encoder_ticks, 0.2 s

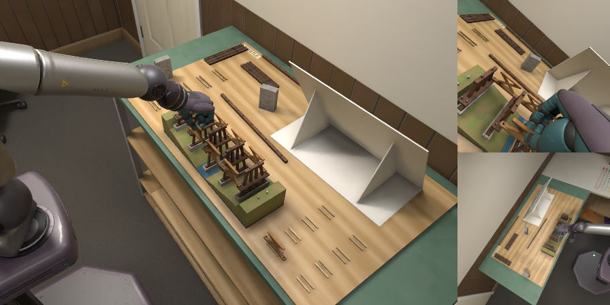R joints 34 13 35 111 -10 20 2, 540 8 170, 2 0 -100, 100 8 2, 1, tips 15 39 124, 20 56 125, 4 55 124, -10 40 66, -21 39 59. Torso joints 600. Base. Camera 193 -633 861, 39 55 -74, 82 -58 0
2437,2195,2452,3311,1936,2281,2068,1,15,39,124,20,56,125,4,55,124,-10,40,66,-21,39,59,600,0,0,2048

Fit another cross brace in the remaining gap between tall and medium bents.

2440,2196,2453,3312,1938,2280,2065,0,15,50,121,20,51,123,5,50,121,-10,40,66,-21,39,59,600,0,0,2048
